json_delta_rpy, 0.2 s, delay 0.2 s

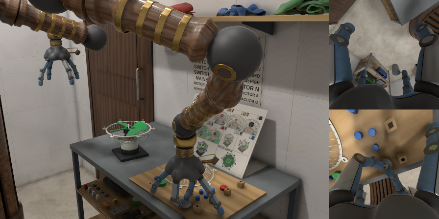R 421 -383 24, 0 0 -100, -99 -14 0, 12, tips 0 -15 163, 133 0 168, 0 17 163, -129 0 170. L 561 559 325, 0 0 -100, 0 -100 0, 195, tips 0 110 179, 110 0 179, 0 -110 179, -110 0 179. Base. Camera -330 -930 634, 73 62 -28, 64 -77 -1

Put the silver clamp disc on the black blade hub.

{"right": {"position": {"x": 12.4, "y": 28.4, "z": 22.7}, "grip": 0.00}}
